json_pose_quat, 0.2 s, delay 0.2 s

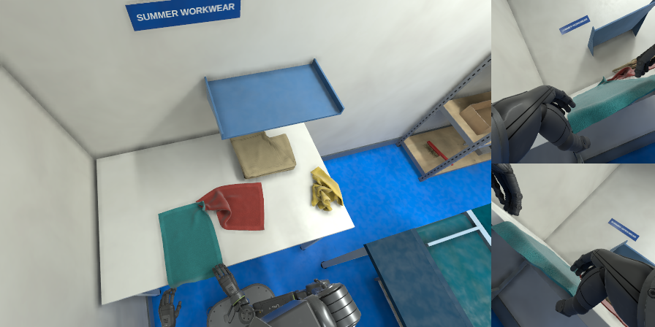R 316 44 8, 70 13 -71, 69 14 71, 55, tips 13 6 104, 18 73 106, 3 73 105, -11 73 102, -23 75 92. L 309 232 15, 57 -40 -72, -78 1 -63, 54, tips 13 -6 104, 17 -73 105, 3 -72 105, -10 -73 102, -23 -75 92. Base. Camera 213 36 1214, 40 -25 -88, -43 -90 6
{"right": {"position": [0.316, 0.044, 0.008], "rotation": [0.246, 0.588, 0.712, 0.294], "gripper": 0.055, "thumb": [0.013, 0.006, 0.104], "index": [0.018, 0.073, 0.106], "middle": [0.003, 0.073, 0.105], "ring": [-0.011, 0.073, 0.102], "little": [-0.023, 0.075, 0.092]}, "left": {"position": [0.309, 0.232, 0.015], "rotation": [0.094, -0.600, 0.705, -0.365], "gripper": 0.054, "thumb": [0.013, -0.006, 0.104], "index": [0.017, -0.073, 0.105], "middle": [0.003, -0.072, 0.105], "ring": [-0.010, -0.073, 0.102], "little": [-0.023, -0.075, 0.092]}, "base": [0.000, 0.000, 0.000]}

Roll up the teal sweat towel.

{"right": {"position": [0.312, 0.047, 0.006], "rotation": [0.249, 0.597, 0.704, 0.294], "thumb": [0.013, 0.005, 0.104], "ring": [-0.012, 0.073, 0.103]}, "left": {"position": [0.312, 0.225, 0.008], "rotation": [0.194, -0.511, 0.771, -0.328], "thumb": [0.013, -0.005, 0.105], "index": [0.018, -0.072, 0.105], "ring": [-0.011, -0.073, 0.102]}}
